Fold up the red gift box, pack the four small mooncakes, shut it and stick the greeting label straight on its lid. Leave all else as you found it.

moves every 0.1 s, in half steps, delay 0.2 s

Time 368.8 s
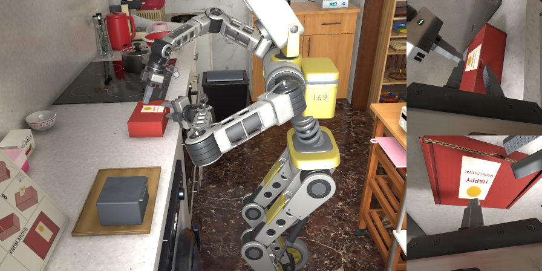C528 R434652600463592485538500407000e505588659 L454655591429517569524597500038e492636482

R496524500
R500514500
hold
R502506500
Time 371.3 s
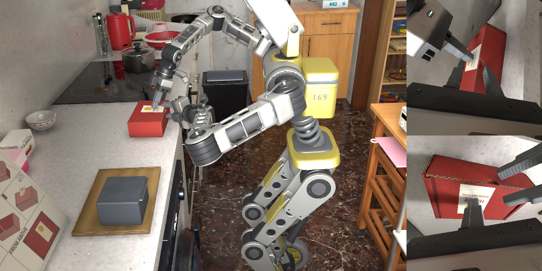C528 R443656600463592485538500407000e507586662 L455655591429517569524597500038e492636482

R522508498
R510514499
R502512500
hold
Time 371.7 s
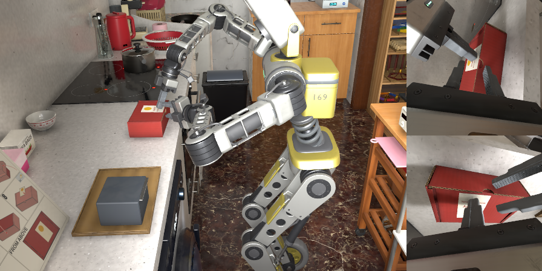C528 R447657599462591485538500407000e509585663 L455655591429517569524597500038e492636482

hold
R506470525500500498520e521486516 L504470480501500492505
R508428551500500498540e543476538 L506440456500500482511
R510408573e555480555 L496438435498500474500
R513420587500500500532e559492559 L481452420497500468505
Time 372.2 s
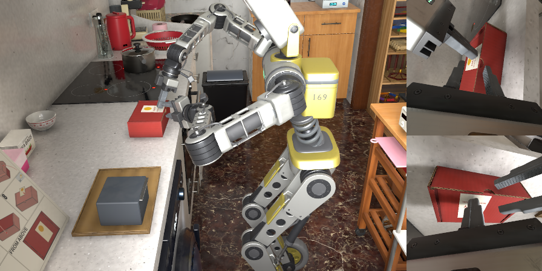C528 R448655601463592485538500407000e511584665 L455653590430519569526596500041e492633480

R512432589e557498555 L473460417497500466500
R511436583 L477460422499500468506
R507454559 L480464430499500470500
R504482524 L481470438500500472500e548432474
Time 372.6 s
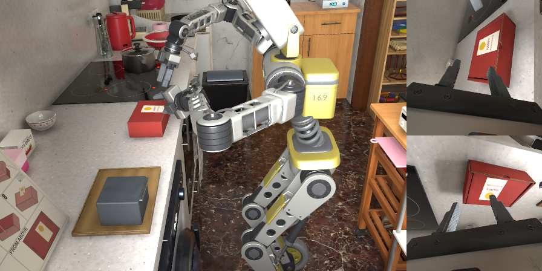C528 R450637619462591485538500407060e523582677 L451641573436536568547588499054e502614466

L479472442500500476500e540448483
L486478459499500484500e527478484
L497490484
hold
